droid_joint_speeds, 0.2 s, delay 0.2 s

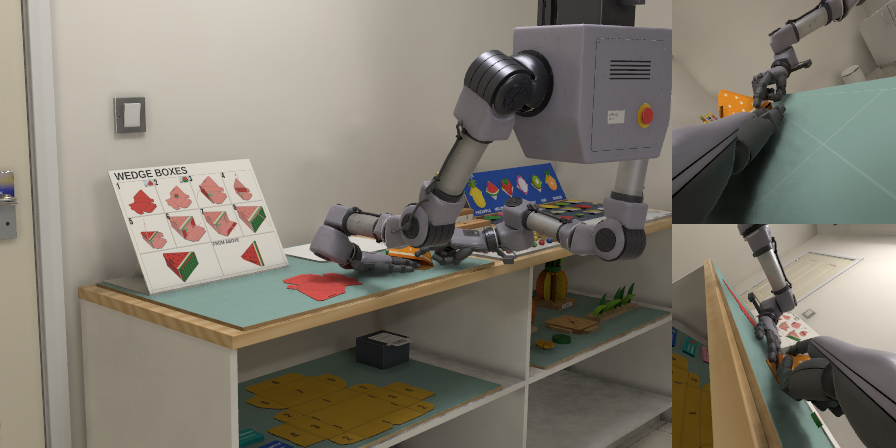R joints -2 -6 102 61 -56 -87, 501 -55 809, 56 37 -74, 29 75 59, 0, tips 33 78 95, 27 116 119, 5 40 64, -11 37 59, -27 36 54. L joints 27 1 62 60 -90 -91, 518 90 758, 0 -39 -92, 1 92 -39, 31, tips 56 -104 74, 30 -145 95, 5 -155 100, -20 -146 97, -44 -121 86. Torso joints 453. Base. Camera -1155 1464 1297, 80 -58 -17, -59 -81 0

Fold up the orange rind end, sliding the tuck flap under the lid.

[0.00, 0.01, -0.01, 0.01, 0.00, -0.01, 1.00, 0.000, 0.000, 0.000, 0.000, -0.009, 0.000, 0.000, 0.000, 0.000, 0.000, 0.000, 0.000, 0.000, 0.000, 0.000, 0.00, 0.00, 0.00, 0.00, 0.00, 0.00, 0.72, 0.000, 0.000, 0.000, 0.000, 0.005, 0.001, 0.000, 0.000, 0.000, 0.000, 0.000, -0.002, 0.000, -0.002, -0.009, 0.000, 0.000, 0.000, 0.00]
